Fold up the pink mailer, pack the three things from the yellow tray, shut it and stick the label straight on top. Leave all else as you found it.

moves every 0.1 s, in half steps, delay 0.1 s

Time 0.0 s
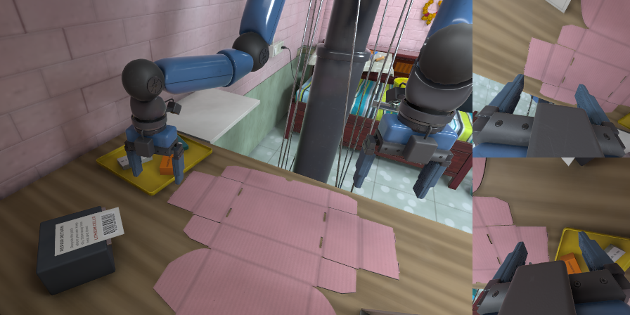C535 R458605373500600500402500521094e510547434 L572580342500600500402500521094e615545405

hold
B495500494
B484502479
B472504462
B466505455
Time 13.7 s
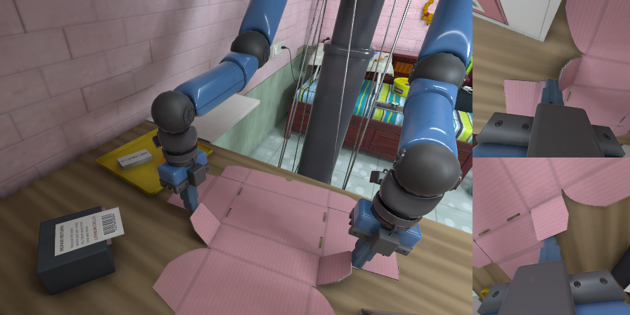C535 R480614358512599496442503419000e510546430 L562614327488599504407488534000e608545393

R523486491492500483500 L477486509506500517500
R525486491492500483500 L475484511506500517500
R529488489492500483500 L471486511506500517500
R533490488494500483500 L469490511506500517500
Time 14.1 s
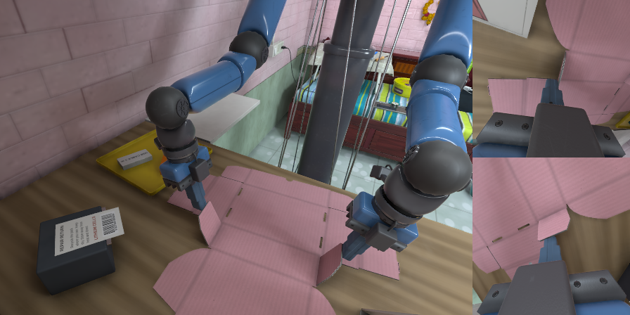C535 R485611356524597491443507418000e509546431 L557611329476597509409474533000e609546394

R537494488497500486500 L465494514505500513500
R539498486497500490500 L462498516505500510500
R542506483498500496500 L458506517502500504500
R546514483500500502500 L456512517498500498500
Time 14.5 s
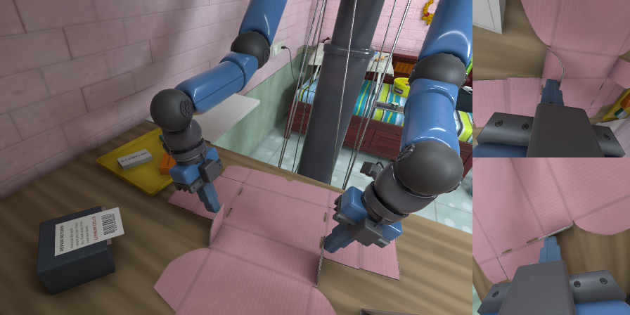C535 R494610353533594488444509418000e510546431 L549610333467594513412465532000e608545393

R544524483503500508500 L456522517497500494500
R541530486503500510500 L458530517497500492500
R533536486503500510500 L465538512495500490500
R527540489503500508500 L473540511497500490500
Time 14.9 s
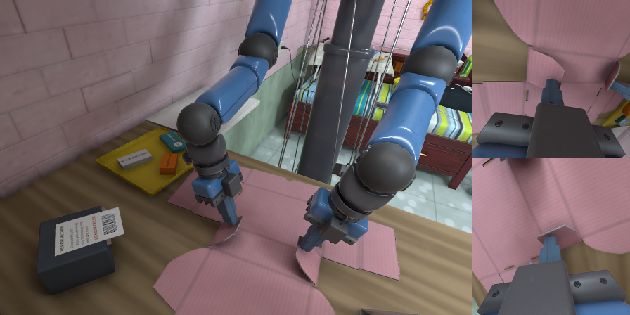C535 R503616349528596490443508418000e515547429 L539616336472595511411470533000e602541393

R517538494503500506500 L483538508497500494500
R510532497 L490532503
R504518500 L496518502
hold
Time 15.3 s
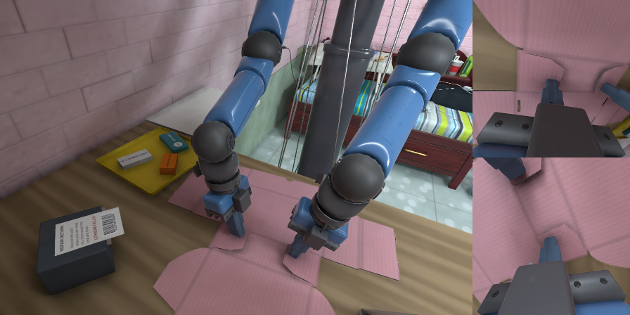C535 R506623348524597491443507418000e517545426 L535623337476597509409474533000e595535390

hold
R502478502 L504476500
R502448504 L508446499
R502434516501500506500 L517436510499500494500
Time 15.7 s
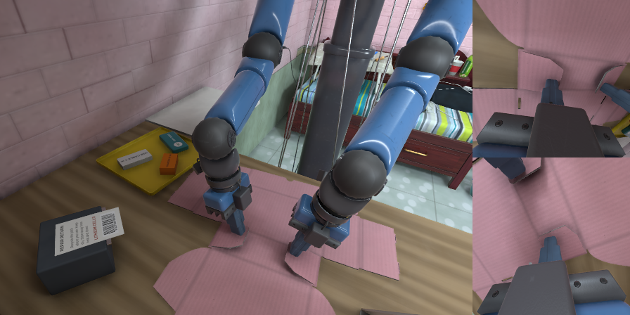C535 R507620348524597491443507418000e517546427 L536619337476597509409474534000e596537391

R505446546506500515500 L534446535494502483500
R506462574511500525500 L550464557489502475500
R504482592513500531500 L562484570489500469500
R495500601511500527500 L572500571491500471500
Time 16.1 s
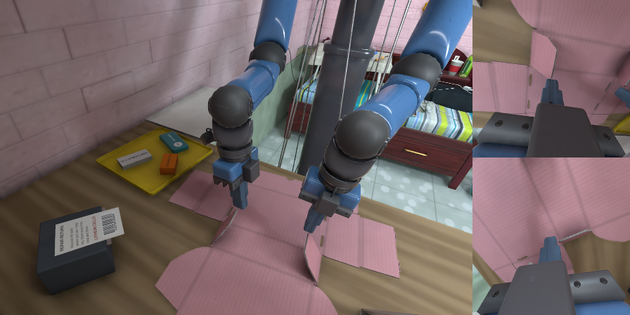C535 R507609359510599496442502418000e522553436 L544610345489599504407489535000e602547402

R477512603508502517500 L583510562494500481500
R462518601505500510500 L594518552497500490500
R456520601 L599520546
R454520599 L599520544
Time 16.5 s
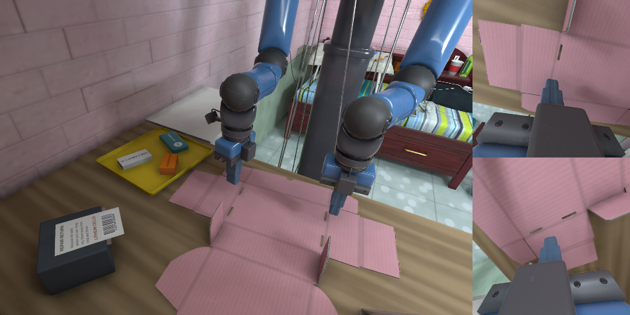C535 R501612382498600500442499419000e527561455 L563612358501600499407501536000e613558417

R454520597 L599520546
R459528589 L589528541
R469544570 L566546531
R481552544 L540552520
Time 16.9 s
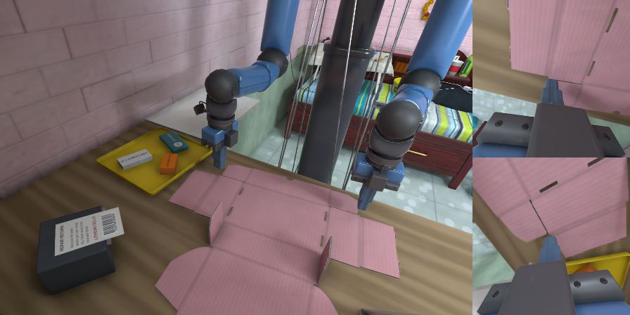C535 R492618402498600500442499419000e530565470 L583618368501600500407501535000e628564431

R492546519 L517544508
R498530502 L504530500
R500512498
L500506500
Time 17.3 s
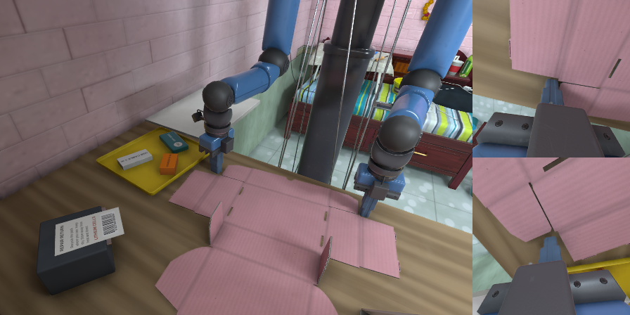C535 R490626406498600501442499418000e532565474 L586626370501600500407502536000e631565435

hold
hold
R512504499 L491504509
R522502498 L486502516
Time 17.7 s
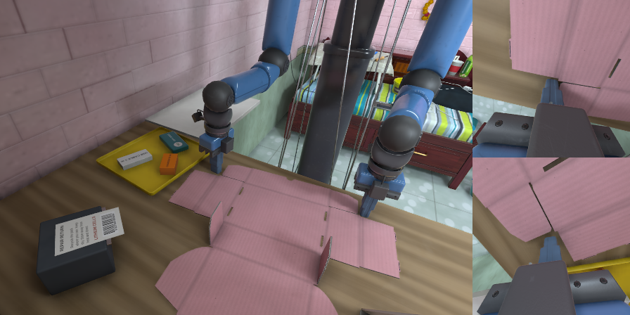C535 R490626406498600501442499419000e532565474 L586626370502600499407502536000e631565435

R520502498 L487502513
R510500499
R508498499 L495498507
R508492499 L493492507502500502500
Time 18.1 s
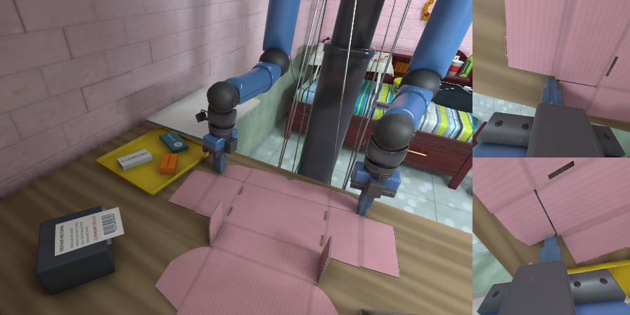C535 R492626406497600501442499419000e533565475 L585626371503600499406503535000e631565436

R510482497 L490482505
R512474497 L488472503
R513470495 L486470503
R515472494497500494500 L485470506502500504500
